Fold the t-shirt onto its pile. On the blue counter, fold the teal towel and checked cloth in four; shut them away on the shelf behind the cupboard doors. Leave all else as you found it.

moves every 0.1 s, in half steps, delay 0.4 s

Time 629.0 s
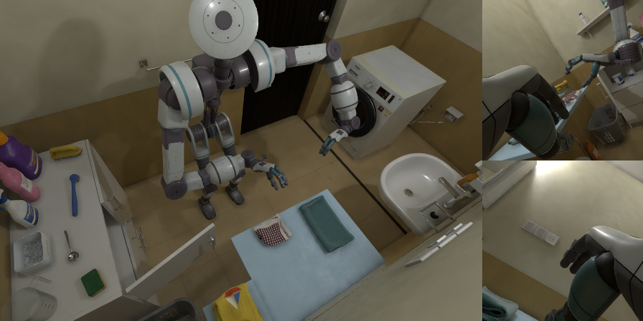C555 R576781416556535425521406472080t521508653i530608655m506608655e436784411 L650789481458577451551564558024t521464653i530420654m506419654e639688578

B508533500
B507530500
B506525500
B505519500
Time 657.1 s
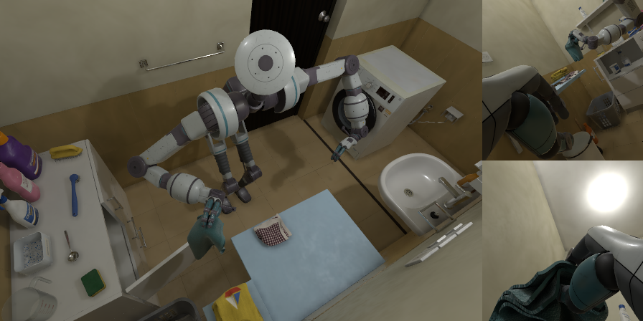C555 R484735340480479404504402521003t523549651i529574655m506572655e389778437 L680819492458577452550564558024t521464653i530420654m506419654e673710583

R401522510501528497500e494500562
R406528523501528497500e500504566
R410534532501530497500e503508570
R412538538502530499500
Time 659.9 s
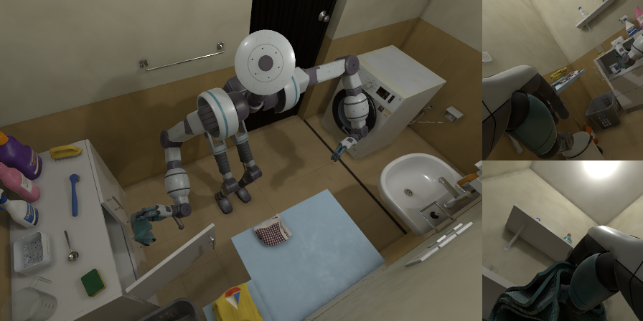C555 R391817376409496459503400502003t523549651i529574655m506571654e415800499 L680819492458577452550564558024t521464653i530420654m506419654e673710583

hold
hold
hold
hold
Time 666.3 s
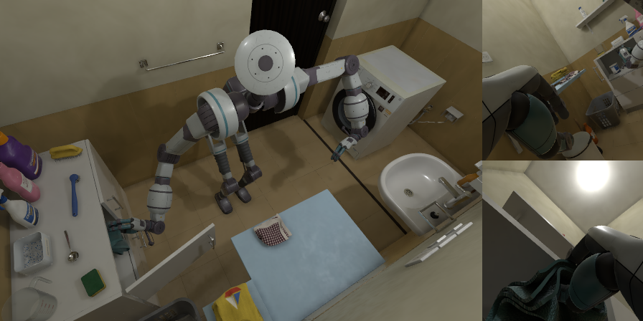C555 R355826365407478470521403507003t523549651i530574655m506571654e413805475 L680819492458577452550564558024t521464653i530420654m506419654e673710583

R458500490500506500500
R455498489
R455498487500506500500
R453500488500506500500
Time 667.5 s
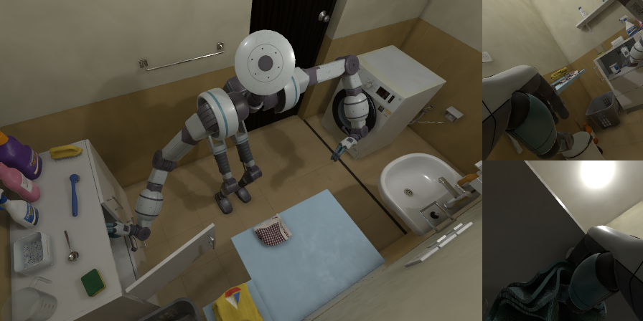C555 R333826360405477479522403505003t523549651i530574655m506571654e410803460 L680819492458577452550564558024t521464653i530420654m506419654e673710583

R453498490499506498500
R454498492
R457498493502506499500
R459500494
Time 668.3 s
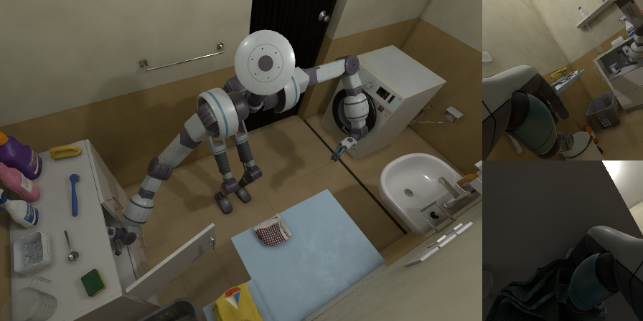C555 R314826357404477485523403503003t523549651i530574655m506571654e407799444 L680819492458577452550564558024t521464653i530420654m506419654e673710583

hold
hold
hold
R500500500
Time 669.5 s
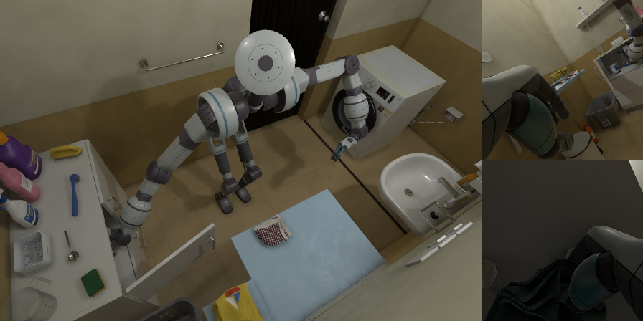C555 R309826356404477487522403503003t523549651i530574655m506571654e407798437 L680819492458577452550564558024t521464653i530420654m506419654e673710583

hold
hold
hold
hold
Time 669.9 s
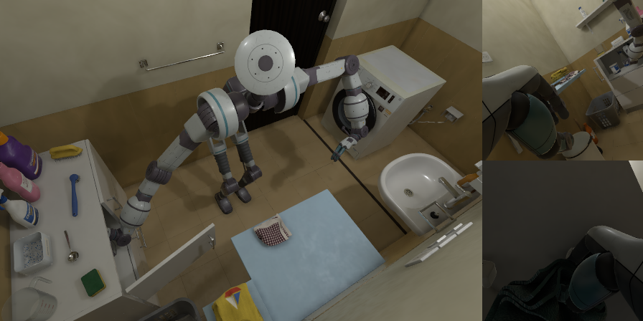C555 R309826356404477487522403503003t523549651i530574655m506571654e407798437 L680819492458577452550564558024t521464653i530420654m506419654e673710583

hold
hold
hold
hold
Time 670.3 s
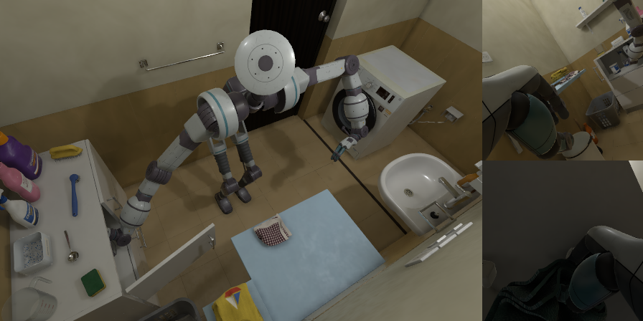C555 R309826356404477487522403503003t523549651i530574655m506571654e407798437 L680819492458577452550564558024t521464653i530420654m506419654e673710583

hold
hold
hold
R505504502501500497500
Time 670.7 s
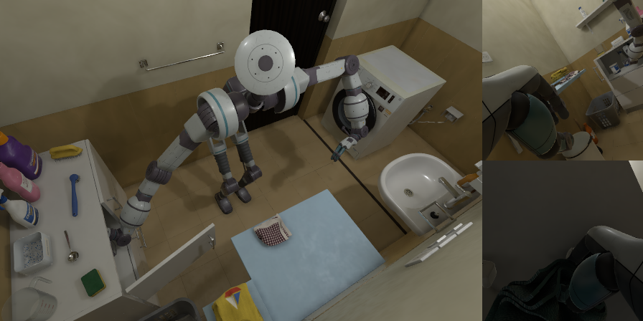C555 R309826356404477487522403503003t523549651i530574655m506571654e407798437 L680819492458577452550564558024t521464653i530420654m506419654e673710583

R515508505500500496500
R523512510502500493500
R530512510501498491500
R534518515502498489500e511520558
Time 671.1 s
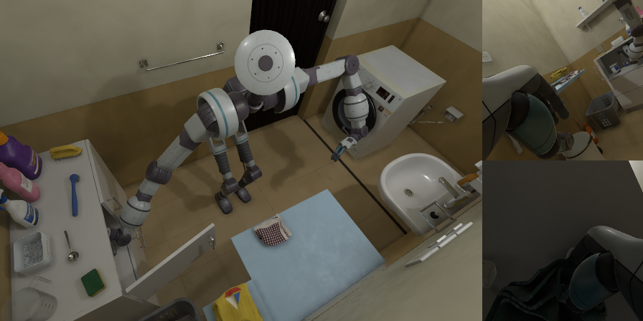C555 R309826356404477487522403503003t523549651i530574655m506571654e407798437 L680819492458577452550564558024t521464653i530420654m506419654e673710583

R535518513502498489500
R535522514502498489500
R534524511501498491500
R532528511501498491500
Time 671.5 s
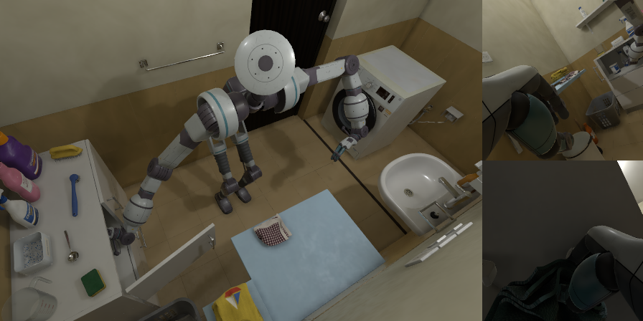C555 R313828358403483486517402502003t523549651i530574655m506571654e407800445 L680819492458577452550564558024t521464653i530420654m506419654e673710583

R531528509502498489500
R530528510502498489500m500492496
R530528510502498489500
R530528510502498489500
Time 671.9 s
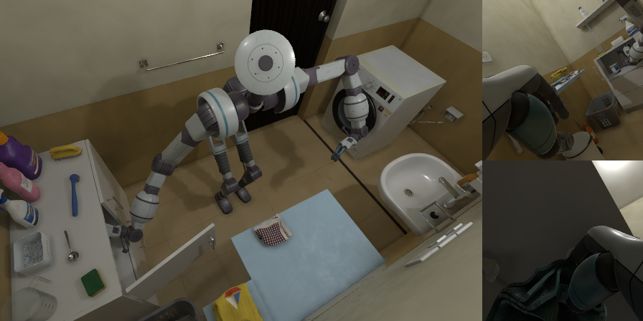C555 R320833361402491485509400501003t523549651i530574655m506571654e410803455 L680819492458577452550564558024t521464653i530420654m506419654e673710583

R531530509502498489500
R529530508503496490500
R529530508503496490500
R527530509502498489500
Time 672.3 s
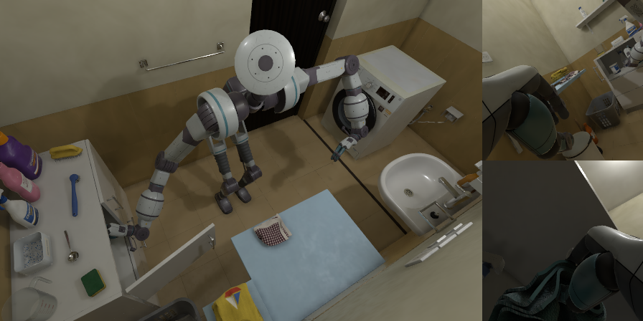C555 R326839362401499483501400500003t523549652i530574655m506571654e413806461 L680819492458577452550564558024t521464653i530420654m506419654e673710583

R529532508502498489500
R527534509502498489500
R526532507503496490500i499481493
R526532507503496490500
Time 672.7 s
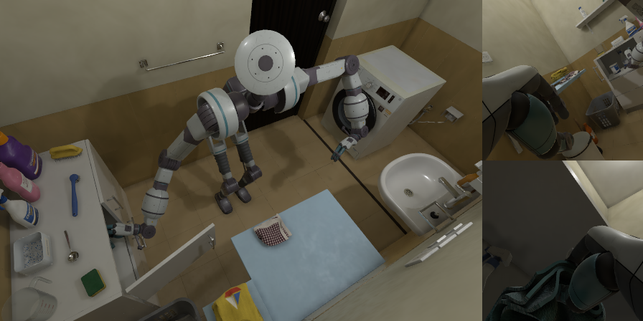C555 R332845364402507481493400498003t523549652i530574655m506571654e416808467 L680819492458577452550564558024t521464653i530420654m506419654e673710583

R526534507502496489500
R526532507502496489500t501522491
R526530507502498489500
R526532507503498490500
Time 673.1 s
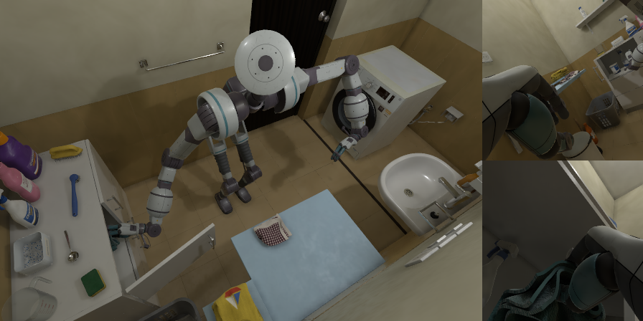C555 R338852366403515480486401497003t523549652i530573655m506571654e419809470 L680819492458577452550564558024t521464653i530420654m506419654e673710583

R526532505503498490500
R524530506503498490500
R524528506501498491500
R521522505502498493500
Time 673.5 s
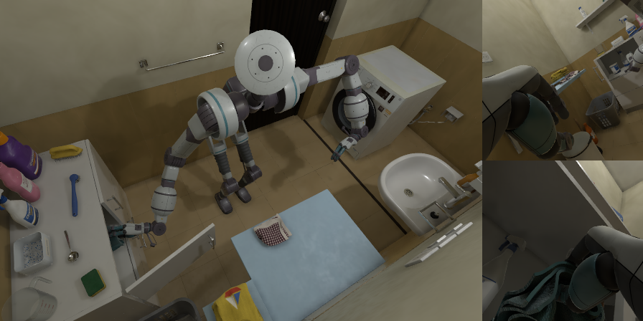C555 R344859367405523478478403495003t523548652i530573655m506570654e422811474 L680819492458577452550564558024t521464653i530420654m506419654e673710583

R516516503502498495500
hold
hold
hold
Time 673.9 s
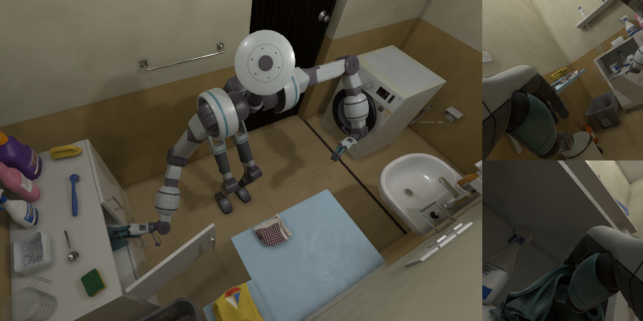C555 R349866369407529477472404493003t523548652i530573655m506570654e425812476 L680819492458577452550564558024t521464653i530420654m506419654e673710583

R500502500
hold
R500500500
hold
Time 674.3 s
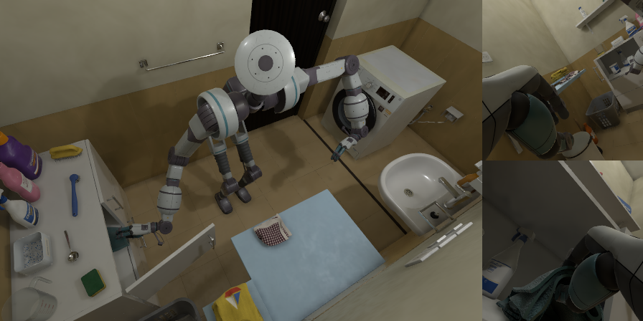C555 R351868369408531476470405492003t523548652i530573655m506570654e426813477 L680819492458577452550564558024t521464653i530420654m506419654e673710583

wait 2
R503504501
R507508502499498498500
R511514502500498496500
R512518504502498495500
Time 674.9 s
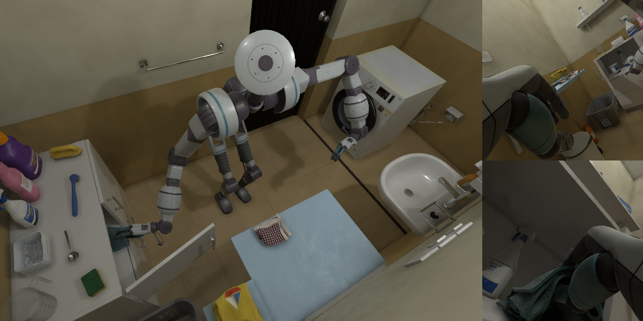C555 R351868369408531476470405492003t523548652i530573655m506570654e426813477 L680819492458577452550564558024t521464653i530420654m506419654e673710583

R515520505502498495500
R515522505500498496500
R517524504500498496500
R514524503
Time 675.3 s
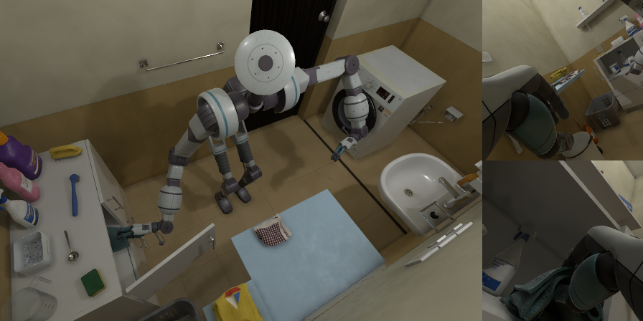C555 R353870369409533475468406492003t523548652i530573655m506570654e427813477 L680819492458577452550564558024t521464653i530420654m506419654e673710583

R512522504501500497500
R512520504501500497500
R510518505501500497500
R505514502
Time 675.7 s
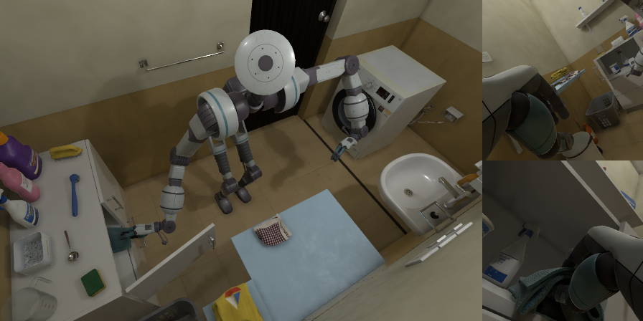C555 R356875370410536474466407490003t523548652i530573655m506570654e429814478 L680819492458577452550564558024t521464653i530420654m506419654e673710583

hold
R500502500
hold
hold
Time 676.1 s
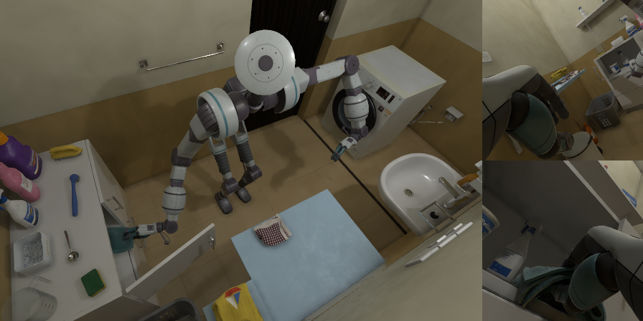C555 R358879371411537475464407490003t523548652i530573655m506570654e431815477 L680819492458577452550564558024t521464653i530420654m506419654e673710583

R497500497501500497500
R492500495
R486498490500500496500
R481496490502500495500
R478496487502500493500
R476496488502500493500
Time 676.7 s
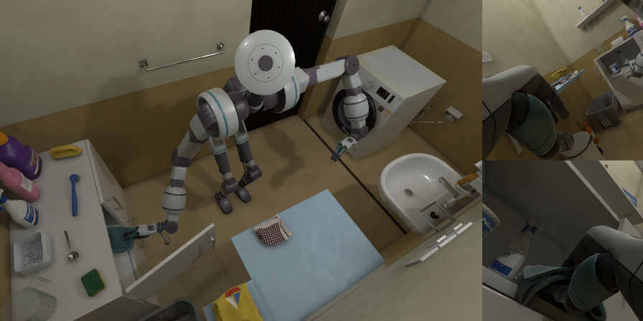C555 R358880371411538475464407490003t523548652i530573655m506570654e431815477 L680819492458577452550564558024t521464653i530420654m506419654e673710583

R475498486502500493500
R475498486502500493500
R475498486502500493500
R474496488502500495500
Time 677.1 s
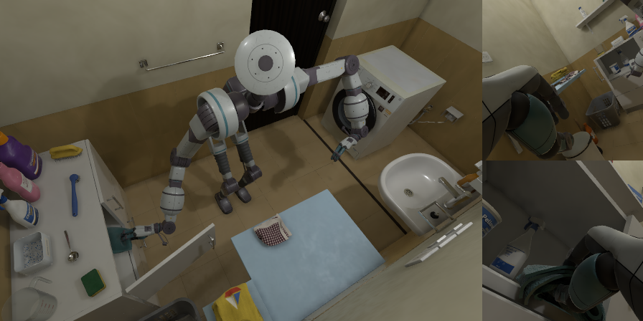C555 R354879369412541475461409489003t523548652i530573655m506570654e429814476 L680819492458577452550564558024t521464653i530420654m506419654e673710583

R474498488502500495500m501493497
R474498488502500493500
R476498488502500493500t501523491
R474500488502500493500
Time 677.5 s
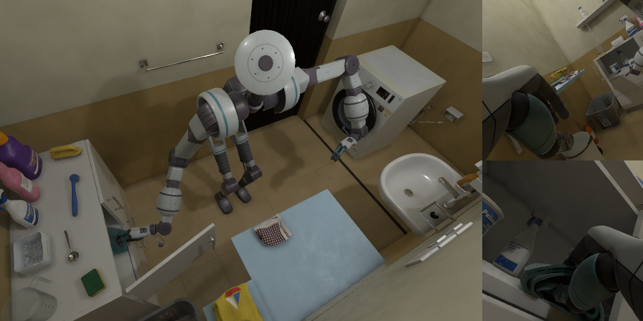C555 R349879366414545476456411488003t523548652i530573655m506570653e427813474 L680819492458577452550564558024t521464653i530420654m506419654e673710583

R474500488502500495500
R473498491502500495500m500493497
R473500497502500495500i499481493
R473500502502500495500
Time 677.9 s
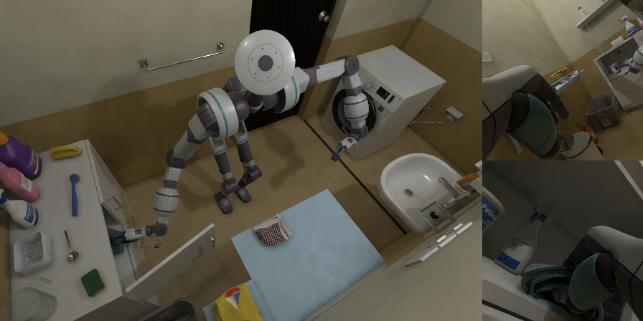C555 R344879363416549476453413487003t523548652i530573655m506570653e425812472 L680819492458577452550564558024t521464653i530420654m506419654e673710583

R472502506502500495500
R474500510500500496500
R475500514500500496500m501493497
R478500515
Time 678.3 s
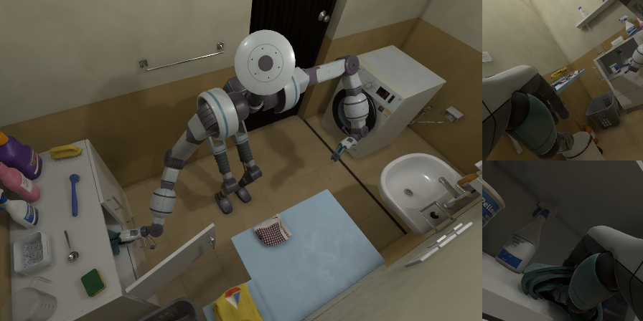C555 R339879362418552477449415486003t523548652i530572655m506570654e422811471 L680819492458577452550564558024t521464653i530420654m506419654e673710583

R479502517501500497500
R479502519501500497500
R481502518501500497500
R485502516
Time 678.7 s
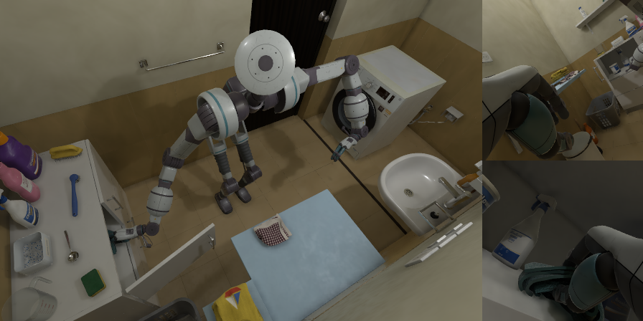C555 R334879364420555477447417486003t523548652i530572655m506569653e420810472 L680819492458577452550564558024t521464653i530420654m506419654e673710583

R489502515
R492500512
R494500507
hold
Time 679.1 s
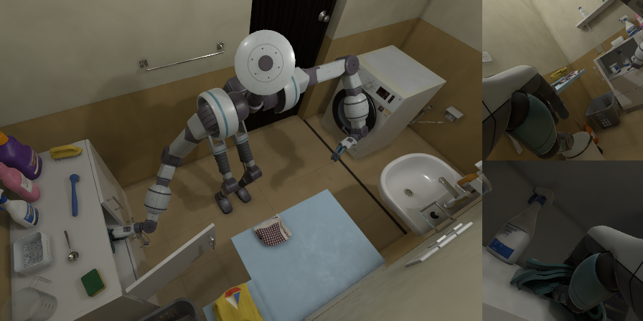C555 R329880367421557478445418485003t523547652i530572655m506569654e418808474 L680819492458577452550564558024t521464653i530420654m506419654e673710583

R500500500
hold
hold
hold
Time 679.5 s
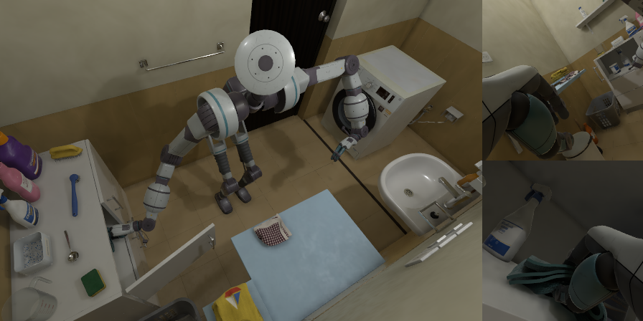C555 R327880370421557478445418485003t523547652i530572655m506569654e417807475 L680819492458577452550564558024t521464653i530420654m506419654e673710583

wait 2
R497498497501494497500
R496498495501492497500t501518493i499486494m500496498
R494496496502494499500t499502498i500499498m500506500
R494496496t498486501i500511500m499514501
R493494498500498500500t498482501i500513500m500515501
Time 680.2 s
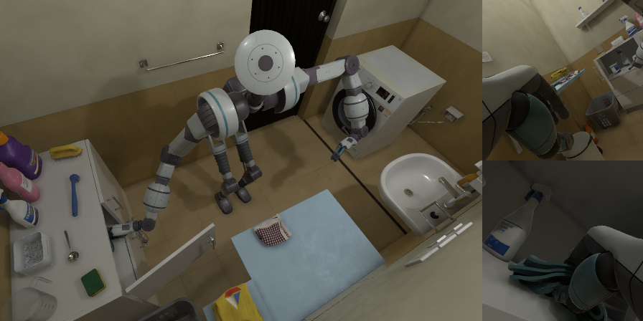C555 R327880370421557478445418485003t523547652i530572655m506569654e417807475 L680819492458577452550564558024t521464653i530420654m506419654e673710583

R494494500t499481501i500514500m500514501
R496494500t500490500i500507500m500506500
R495494498t500497500i500502500
R495496498i500499500
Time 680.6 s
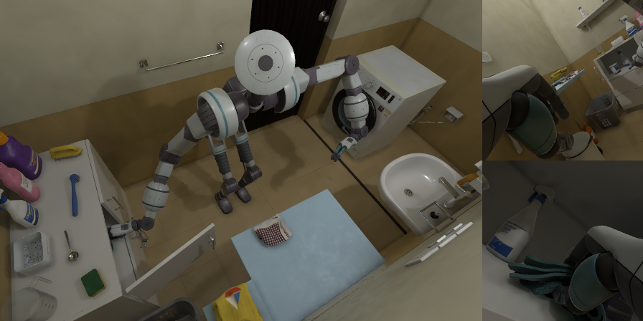C555 R326879368422558475445418482010t522545652i530575654m506575654e415806476 L680819492458577452550564558024t521464653i530420654m506419654e673710583

R495496498
R496496500t500501500
R497498497
R501500491t500503500i500499500
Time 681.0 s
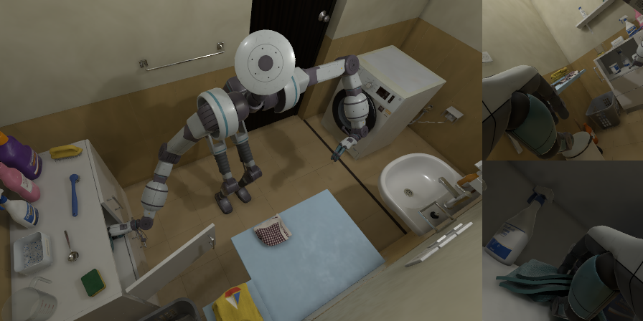C555 R325878368423558475445418482038t521529653i530587654m506587654e414805477 L680819492458577452550564558024t521464653i530420654m506419654e673710583

R506502483t500506499i500497499m500498499
R509500479t501510498i500494499m500497499
R509500477t501507498
R509500477t500503500i500498500
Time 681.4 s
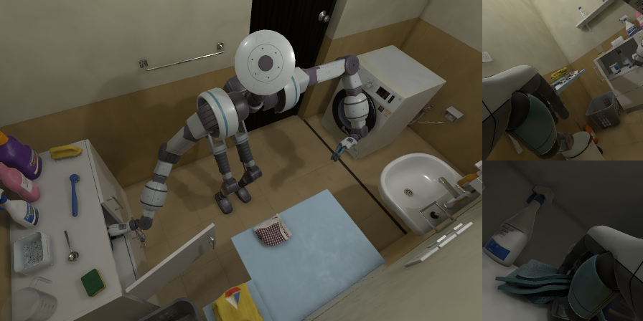C555 R324877368422558475445418482037t521529653i530586654m506587654e414805476 L680819492458577452550564558024t521464653i530420654m506419654e673710583

R509500479t500499501
R509498479t499497501i500502501m500500501
R509498479
R509500477m500499501
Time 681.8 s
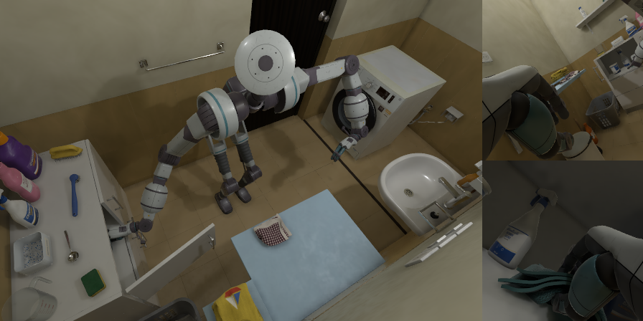C555 R326877364422558475445418482025t522537652i530581653m506584653e415806473 L680819492458577452550564558024t521464653i530420654m506419654e673710583

R509500477
R509500477t500499501
R508500482t500495501i500503500m500503500
R507500489
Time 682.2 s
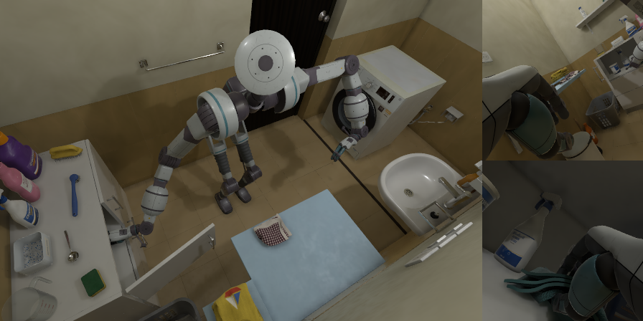C555 R328877360422558475445418482028t521535652i530582654m506584654e416807470 L680819492458577452550564558024t521464653i530420654m506419654e673710583

Ri500503500
hold
hold
R497502499t500503500i500499500m500498500
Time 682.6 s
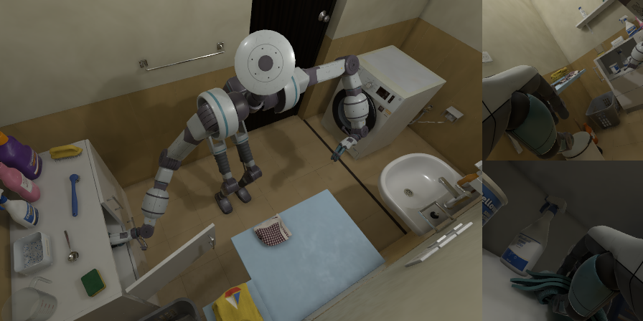C555 R330877355422558475445418482030t521533653i530583654m506584655e416808467 L680819492458577452550564558024t521464653i530420654m506419654e673710583

R497504499500502500500t500507500i500496500m500495500
R495504498m500495500
R495504498t500506500i500496500m500495500
R498504501t500505500i500496500m500495500
R503504501t500504500i500496500m500495500
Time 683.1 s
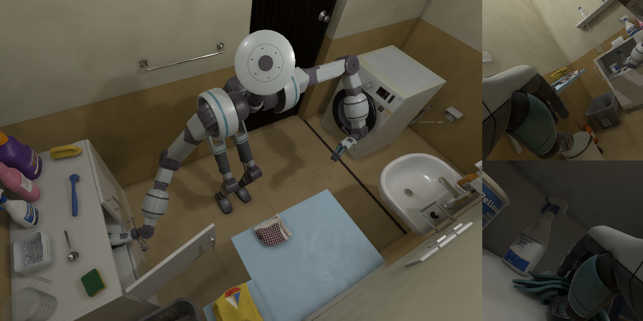C555 R330878355422558475445418482034t521531653i530586654m506586655e417808466 L680819492458577452550564558024t521464653i530420654m506419654e673710583

R503504503t500505500i500495500m500495500
R503504501t500505500i500495500m500495500
R503506503t500505500i500495500m500495500
R503506501t500505500i500495500m500495500
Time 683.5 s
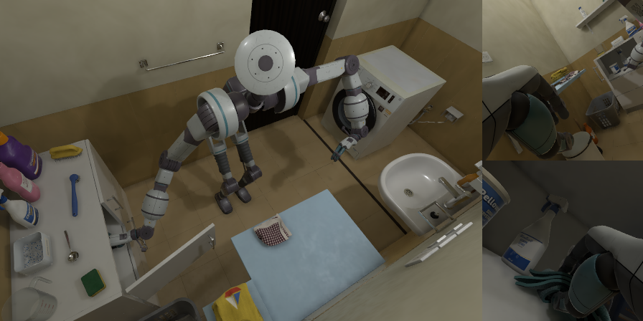C555 R329878355422558475445418482021t521538654i530580654m506579655e417808465 L680819492458577452550564558024t521464653i530420654m506419654e673710583

R503504501t500506500i500495500m500494500
R503502501t500507500i500494500m500494500
R503502501t500508499i500494500m500494499
Rt500503498i500492499m500493499
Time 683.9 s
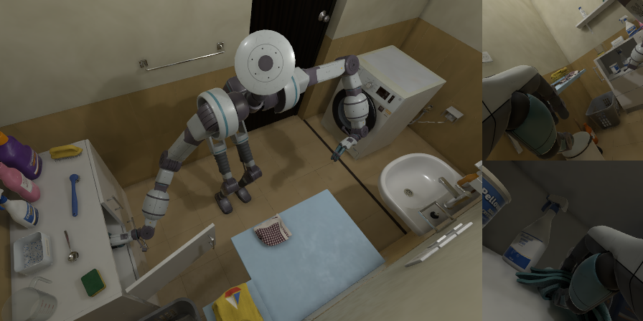C555 R330879355422558475445418482011t521542654i530575655m506573655e417808465 L680819492458577452550564558024t521464653i530420654m506419654e673710583

Ri500496499m500492499
Rt501518495i500491496m500495497
Rt502530491i499486494m501493495
Rt504538487i499481492m501492494
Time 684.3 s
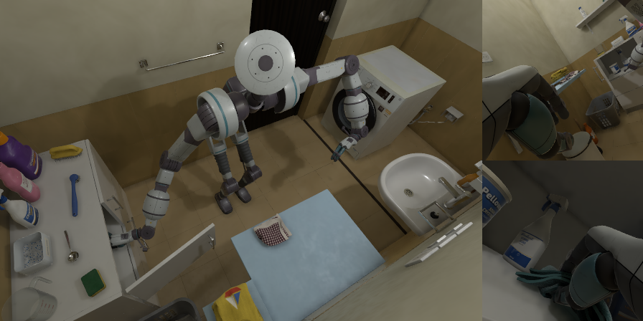C555 R330880355422558475445418482007t521543655i530572656m506570656e418809465 L680819492458577452550564558024t521464653i530420654m506419654e673710583

hold
hold
hold
R501494502499500503500
